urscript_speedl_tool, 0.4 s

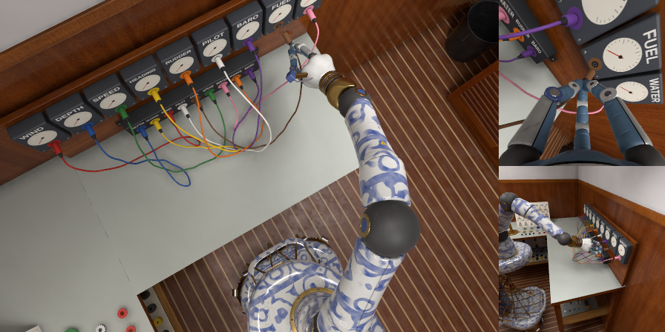R 117 936 480, -47 45 76, 60 -46 65, 0, tips 0 -6 149, 4 4 149, -7 5 149. Base. Camera 2018, 0 98 18, 100 0 0

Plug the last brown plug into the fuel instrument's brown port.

speedl(in_tool([0.008, 0.006, 0.021, 0.04, 0.00, 0.00]), a=5)
rq_move(255)
set_thumb([0.000, -0.015, 0.010])
set_index([0.020, 0.012, 0.018])
set_middle([-0.020, 0.012, 0.015])
set_base([0.000, 0.000, 0.000])
